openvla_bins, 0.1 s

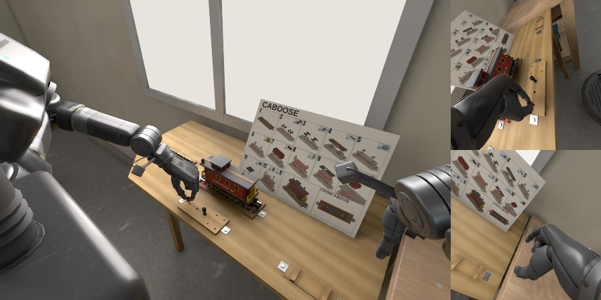R 299 162 433, 4 82 56, 64 -45 62, 41, tips 15 8 124, 15 85 125, 7 43 74, -10 40 66, -22 39 60. L -119 150 750, 3 82 56, -98 -7 16, 1, tips 15 -34 124, 16 -57 126, 7 -44 66, -10 -41 60, -22 -40 54. Base. Camera 586, -3 -82 -56

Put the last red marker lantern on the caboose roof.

128 128 128 128 128 128 110 128 128 128 128 128 128 128 128 128 128 128 128 128 128 128 129 119 123 128 128 128 0 128 128 128 128 128 128 128 128 128 128 128 128 128 128 128 128 128 128
